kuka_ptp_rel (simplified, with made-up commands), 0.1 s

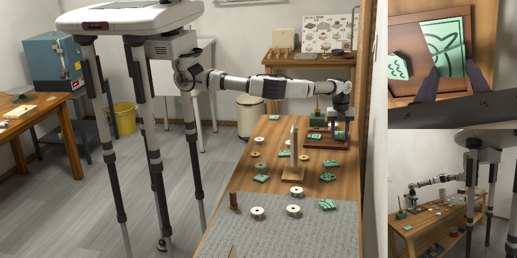R joints 3 86 -102 65 -89 78 -43, 795 308 43, 0 -1 -100, 97 26 0, 45. Torso joints 656. Base. Camera 1110 -1451 877, -47 78 -40, 87 48 -10

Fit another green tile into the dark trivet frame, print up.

PTP_REL {A1 -0.14, A2 -0.21, A3 -0.11, A4 -0.26, A5 -0.09, A6 -0.18, A7 -0.08}
GRIP(35.1)
